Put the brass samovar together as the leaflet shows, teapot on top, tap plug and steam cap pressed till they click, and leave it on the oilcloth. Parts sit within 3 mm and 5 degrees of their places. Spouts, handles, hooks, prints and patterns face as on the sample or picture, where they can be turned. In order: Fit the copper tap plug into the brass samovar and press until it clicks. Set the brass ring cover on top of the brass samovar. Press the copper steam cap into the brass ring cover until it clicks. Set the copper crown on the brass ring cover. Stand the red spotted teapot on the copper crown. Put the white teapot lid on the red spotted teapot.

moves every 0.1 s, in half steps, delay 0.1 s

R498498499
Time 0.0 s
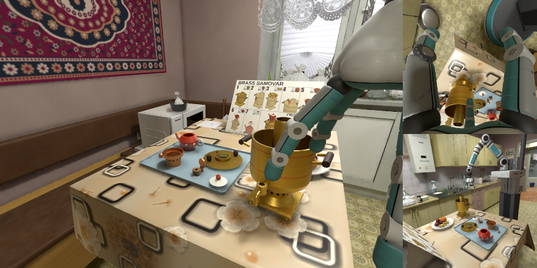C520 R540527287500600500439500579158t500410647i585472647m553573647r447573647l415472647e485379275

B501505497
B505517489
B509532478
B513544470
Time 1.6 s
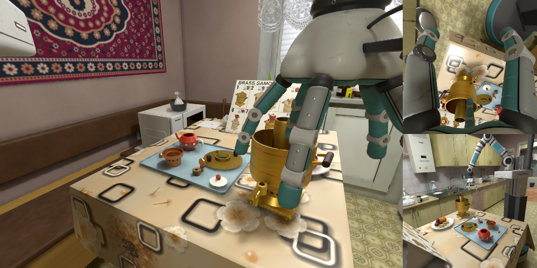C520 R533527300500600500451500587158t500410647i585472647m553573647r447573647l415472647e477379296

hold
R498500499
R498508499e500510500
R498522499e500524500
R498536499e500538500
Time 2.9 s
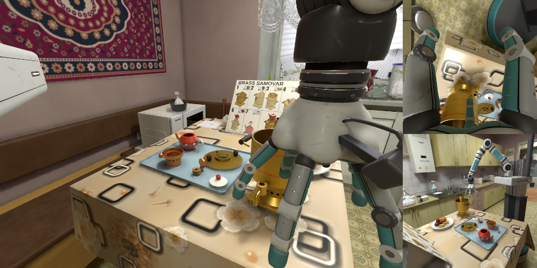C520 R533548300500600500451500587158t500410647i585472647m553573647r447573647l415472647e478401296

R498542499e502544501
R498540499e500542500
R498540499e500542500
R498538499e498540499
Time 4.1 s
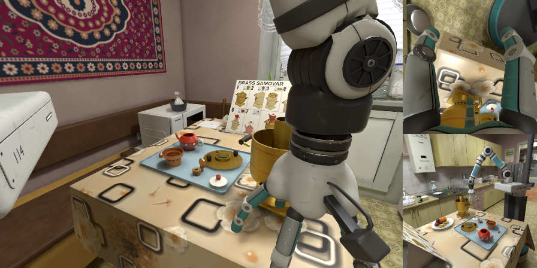C520 R533563300500600500451500587158t500410647i585472647m553573647r447573647l415472647e477415296

R483480523500508500500t500506500i494502500m496495500r504495500l506502500
R472472537500516500500t500509500i492503500m495493500r505493500l508503500
R463468550500522500500t500510500i491503500m494492500r506492500l509503500
R451468564500528500500t500509500i490503500m494492500r506492500l510503500
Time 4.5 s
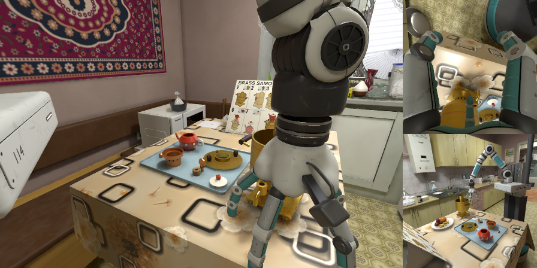C520 R528558308500600500461500592145t500420647i576475647m547565647r453565647l424475647e471411299

R443474574500532500500t500507500i490503500m494491500r506491500l510503500
R441484577500534500500t500505500i490503500m494491500r506491500l510503500
R442494575502536501500t500505500i490503500m494491500r506491500l510503500
R446502573502538501500t500506500i490503500m494491500r506491500l510503500
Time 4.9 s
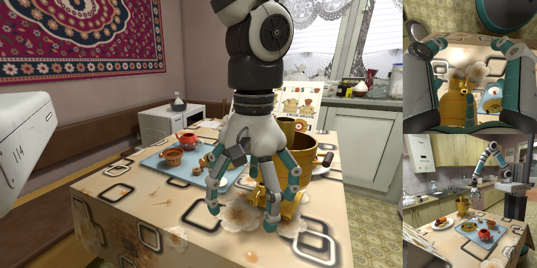C520 R516554324501600499485501599122t500428647i564479647m540554647r460554647l436479647e462407306

R449506572502538501500t500507500i490504500m494491500r506491500l510504500
R451510571502536501500t500508500i489504500m493491500r507491500l511504500
R454512571502536501500t500509500i489504500m493491500r507491500l511504500
R458514568500538500500t500509500i489503500m493491500r507491500l511503500
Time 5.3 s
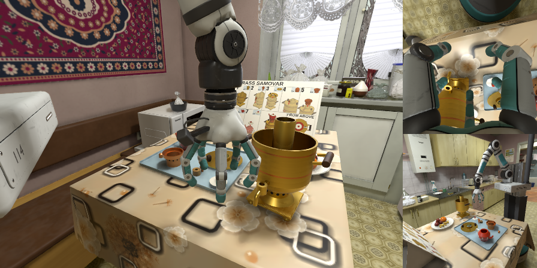C520 R505556340500600500513500599098t500438647i552483647m532544647r468544647l448483647e459407314

R461514570500538500500t500509500i489503500m493491500r507491500l511503500
R465516572502538501500t500509500i489503500m493490500r507490500l511503500
R466518573502538501500t500509500i495502500m497495500r503495500l505502500
R470518575503536499500t500510500i495502500m497496500r503496500l505502500
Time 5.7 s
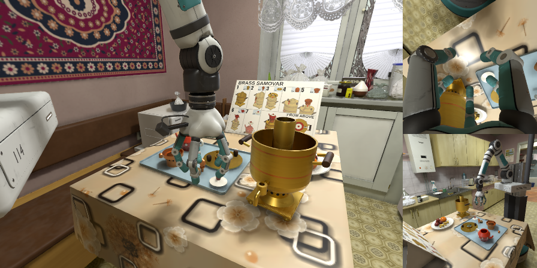C520 R497560356500600499540501592074t500449647i540487647m524534647r476534647l460487647e458409323

R473516577503536499500t500511500
R477516579502538501500t500506500
R482516582502538501500m499499499r501499499
R490516588500536500500t500503500
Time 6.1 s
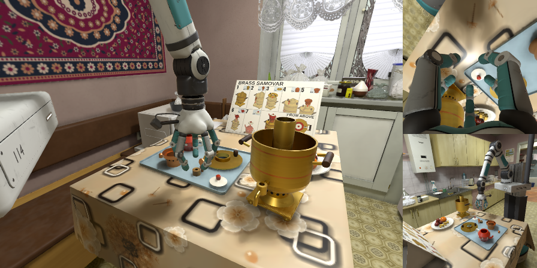C520 R493564374500600500563500577064t500458647i538488647m523532647r477532647l462488647e457414334

R495516591500536500500
R505514594502536501500
R513512592503534499500
R518512579503528499500
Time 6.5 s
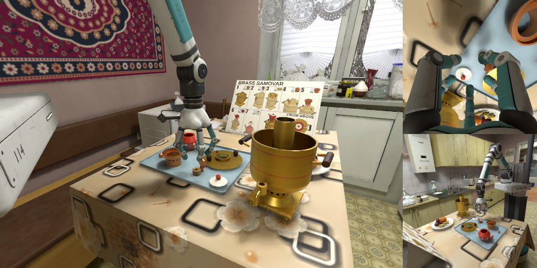C520 R493568394500600499581500558062t500461647i537488647m523531646r477531646l463488647e458423345

R520514564502520501500
R515518538502512501500
R507522516501506498500
R503514502501502498500
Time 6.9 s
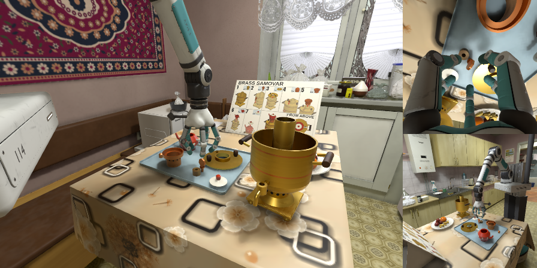C520 R497572404500600500587500549062t500461647i537488647m523531646r477531646l463488647e461430350

R501504498
hold
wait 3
R497496496
hold
